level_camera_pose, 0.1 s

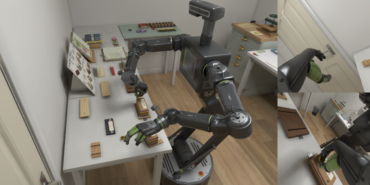R 10 824 1082, 0 100 1, 74 0 68, 16, tips 16 29 125, 25 59 125, 7 60 125, -10 42 58, -22 41 52. L -23 746 622, -57 74 -36, 63 68 38, 60, tips 15 -9 125, 24 -84 126, 7 -84 125, -9 -41 66, -21 -39 60. Base. Camera 927, 0 60 80, 100 -1 0
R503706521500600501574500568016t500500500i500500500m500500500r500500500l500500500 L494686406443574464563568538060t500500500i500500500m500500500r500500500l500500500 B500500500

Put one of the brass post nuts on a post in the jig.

R502706520500600501574499568001t500509498i498496498m500495498l501500501 L494687405443574464563568539060i500501500 B498499497
